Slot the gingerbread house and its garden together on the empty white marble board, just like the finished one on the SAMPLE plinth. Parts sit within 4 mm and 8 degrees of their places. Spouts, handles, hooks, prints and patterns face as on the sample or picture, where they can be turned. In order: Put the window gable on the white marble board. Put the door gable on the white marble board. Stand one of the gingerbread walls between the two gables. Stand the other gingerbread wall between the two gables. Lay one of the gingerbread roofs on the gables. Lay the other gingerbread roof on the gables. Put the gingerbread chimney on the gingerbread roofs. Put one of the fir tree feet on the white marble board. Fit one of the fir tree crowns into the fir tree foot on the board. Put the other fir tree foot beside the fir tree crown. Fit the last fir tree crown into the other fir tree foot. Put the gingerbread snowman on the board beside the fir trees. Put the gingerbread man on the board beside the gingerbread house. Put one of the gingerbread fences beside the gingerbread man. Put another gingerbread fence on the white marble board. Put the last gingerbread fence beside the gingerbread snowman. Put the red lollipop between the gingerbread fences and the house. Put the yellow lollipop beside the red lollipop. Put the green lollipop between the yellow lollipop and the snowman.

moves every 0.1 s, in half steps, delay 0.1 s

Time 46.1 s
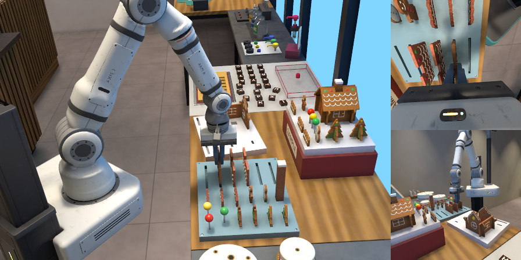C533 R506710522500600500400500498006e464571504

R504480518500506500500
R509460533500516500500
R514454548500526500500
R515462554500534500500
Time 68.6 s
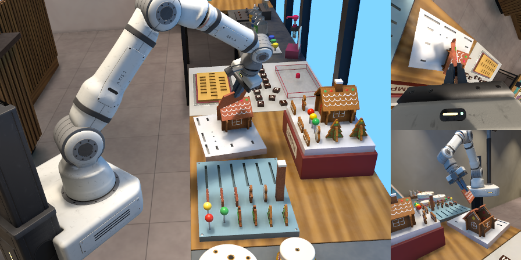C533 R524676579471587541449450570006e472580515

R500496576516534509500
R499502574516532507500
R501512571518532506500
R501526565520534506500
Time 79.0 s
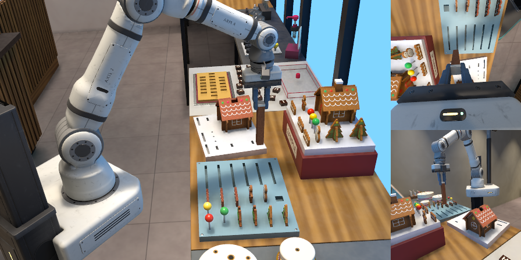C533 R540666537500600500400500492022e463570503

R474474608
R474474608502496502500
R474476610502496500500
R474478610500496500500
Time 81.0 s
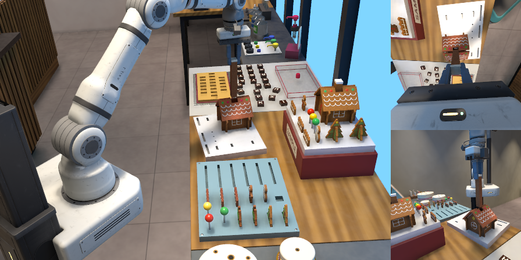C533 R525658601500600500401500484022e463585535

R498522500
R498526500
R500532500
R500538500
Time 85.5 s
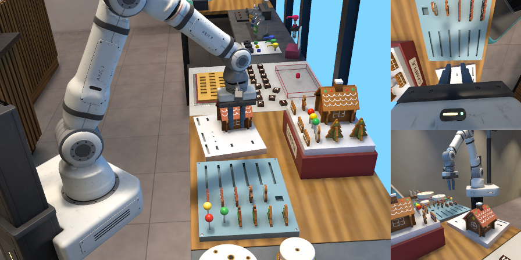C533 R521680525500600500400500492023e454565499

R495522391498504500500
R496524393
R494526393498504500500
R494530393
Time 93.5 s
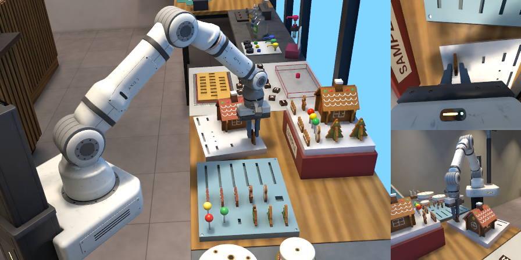C533 R539714567500600500401500484017e480596527

R499408476500500500506
R501424449498502500500
R501442418498504500500
R501464398500504502500
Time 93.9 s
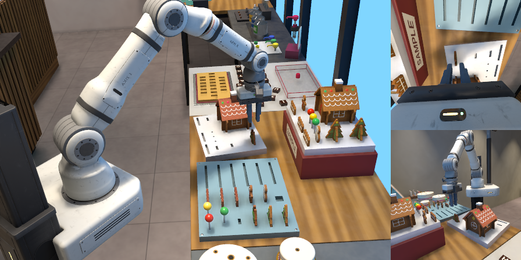C533 R539695562501600500401501485022e474585521

R502476391500504500500
R502488391500504500500
R502494391500506500500
R501500389
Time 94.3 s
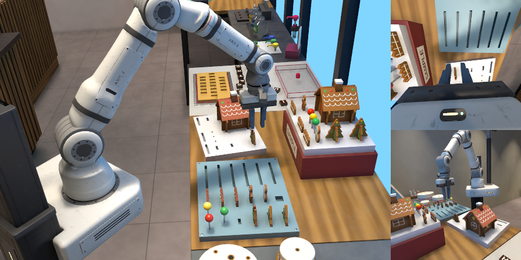C533 R540690540500600500401500488023e471577508

R501504389498504500500
R501508389498504500500
R502512391498506500500
R500514392500506500500
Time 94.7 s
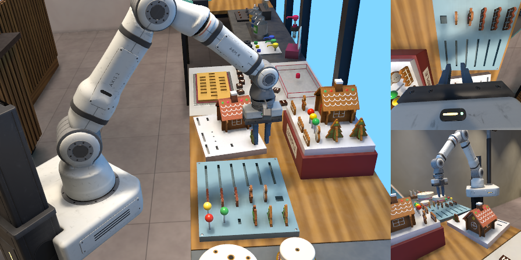C533 R540690517500600500400500491023e471574498

R500516392500504500500
R502520391500504500500
R502524391498504500500
R502528393498504500500
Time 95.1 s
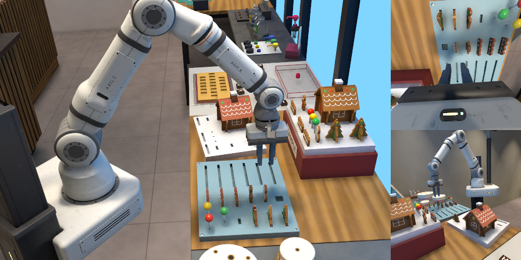C533 R540694494500600501400500495023e472574487

R501532398498504500500
R500542414
R501550434500502498500
R499556465
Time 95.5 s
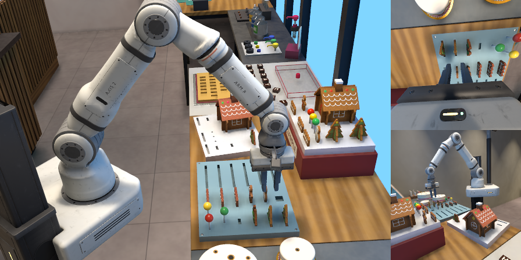C533 R540701474500600500400500497023e476577478

R499554488
R500544500
R500528500
R498512500
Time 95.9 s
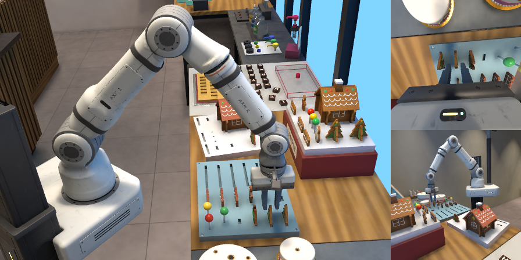C533 R540712469500600500400500498023e482582475

R498504500
hold
hold
R500502500500500500477
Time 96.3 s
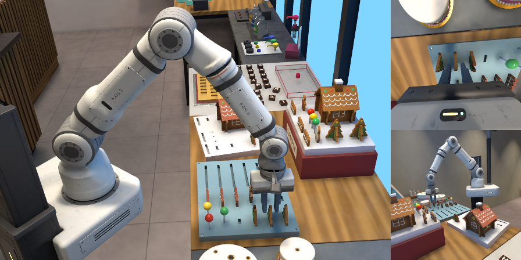C533 R540714469500600500400500498023e483583475

R500504500
R500504500
R500504500
R500502500
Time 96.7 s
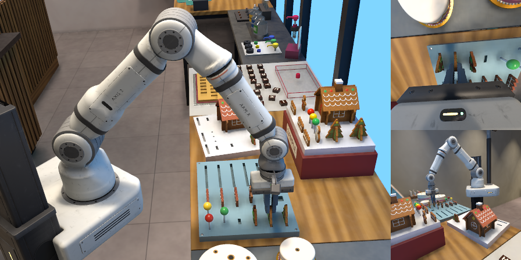C533 R540714469500600500400500498007e483583475

hold
hold
R500474500
R500450500
R500456500
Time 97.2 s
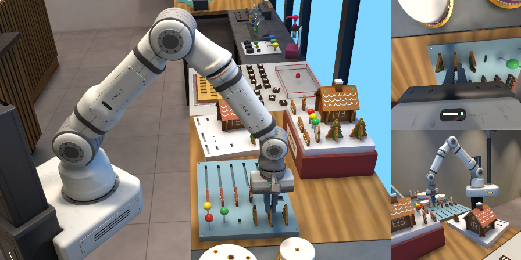C533 R540713469500600500400500498007e482582475

hold
hold
hold
R499472504500506500500
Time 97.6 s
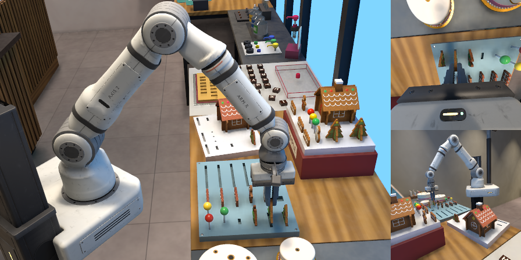C533 R540707469500600500400500498007e479580475

R501446512500512500500
R500430531500522500500
R499430551500532500500
R500440567500538502500
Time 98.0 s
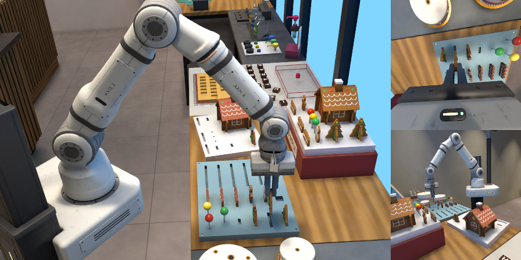C533 R540698472501600500400501506007e474575477

R498452578500538502500
R500464586500538500500
R501472590500536500500
R499478592502536500500
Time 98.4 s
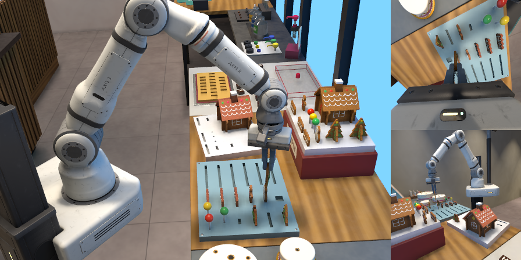C533 R540688487500600499406500533007e468571484

R499486592502538500500
R499490592500538500500
R499494594500538500500
R499498594502538500500
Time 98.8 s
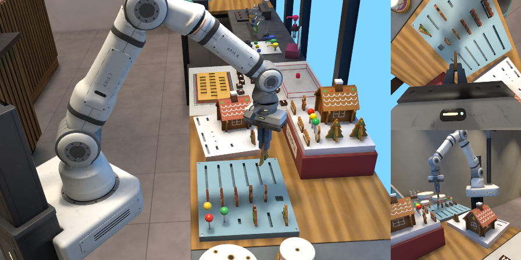C533 R540684507500600499418501557007e467571492

R499500592502538500500
R497502593502538500500
R499504594500536500500
R499508594500536500500
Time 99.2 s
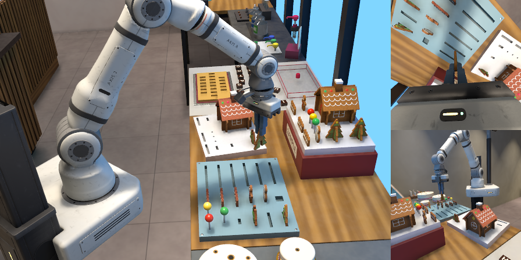C533 R540684526500600500436501577007e468573501

R499510592502538500500
R497514591502538500500
R499516590502538500500
R500522588502536500500
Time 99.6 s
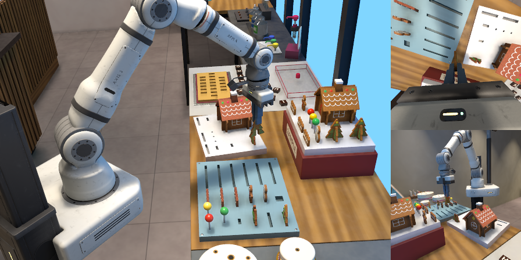C533 R539686546500600500459500591007e470577511

R499524582500532500500
R498526568500524500500
R499526551502514500500
R500524531502506500500
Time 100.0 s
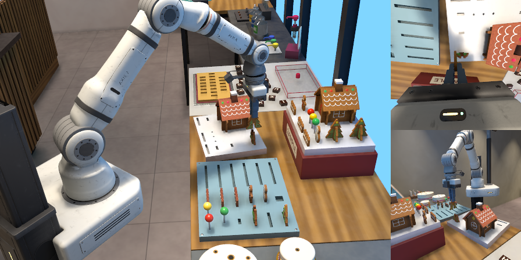C533 R539691563500600499481501598007e473584520

R501518514
R499510504
hold
hold
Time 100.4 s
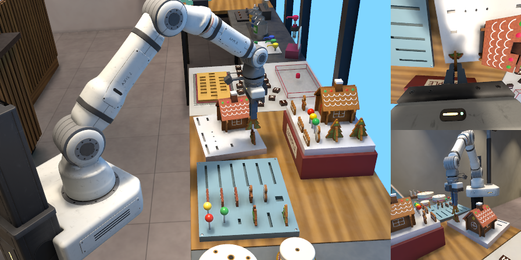C533 R539695567500600500484500599007e474587523

hold
R500502500
R500506500
R500512500
R500516500
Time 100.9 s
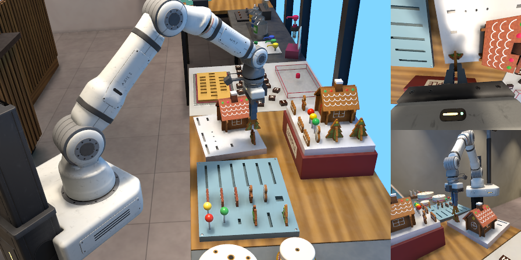C533 R539696567500600500484500599007e475587523

R500520500
R498524498
R498526498
R500526500
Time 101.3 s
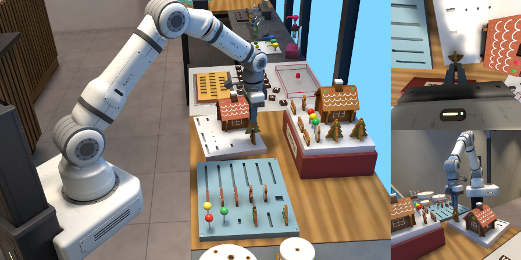C533 R539700567500600500484500599007e476589524

R500524500
R500524500
R500522500
R500520500
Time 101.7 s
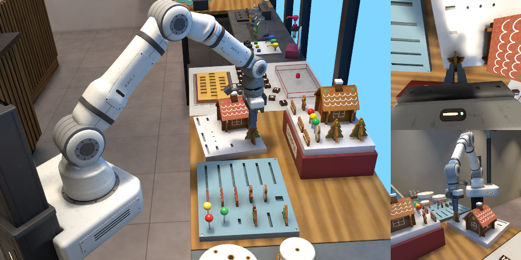C533 R539705567500600500484500599007e478591525

R500512500
hold
hold
R500500500500500500511
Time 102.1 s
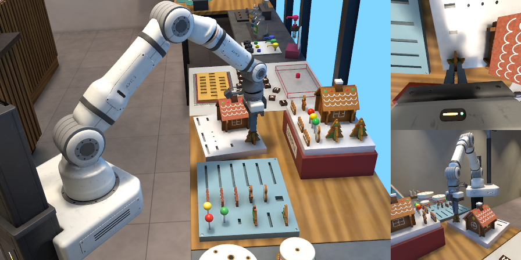C533 R539708567500600500484500599007e478593526

hold
hold
hold
hold
